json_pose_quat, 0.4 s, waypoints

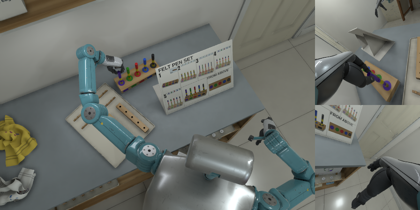R 463 -193 137, 0 1 -100, 100 0 0, 96, tips 15 -12 123, 21 106 124, 4 106 125. L 474 572 166, 4 -8 -100, -57 82 -8, 2, tips 15 -35 124, 16 -60 125, 7 -45 63. Base. Camera -74 121 1384, 35 15 -93, 40 -92 0
{"right": {"position": [0.463, -0.193, 0.137], "rotation": [0.002, -0.707, -0.707, -0.002], "gripper": 0.096, "thumb": [0.015, -0.012, 0.123], "index": [0.021, 0.106, 0.124], "middle": [0.004, 0.106, 0.125]}, "left": {"position": [0.474, 0.572, 0.166], "rotation": [0.006, -0.297, 0.954, -0.042], "gripper": 0.002, "thumb": [0.015, -0.035, 0.124], "index": [0.016, -0.060, 0.125], "middle": [0.007, -0.045, 0.063]}, "base": [0.000, 0.000, 0.000]}

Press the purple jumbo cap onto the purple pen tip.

{"left": {"position": [0.474, 0.572, 0.156], "gripper": 0.000, "thumb": [0.017, -0.053, 0.117], "index": [0.019, -0.042, 0.118], "middle": [0.007, -0.044, 0.063]}}
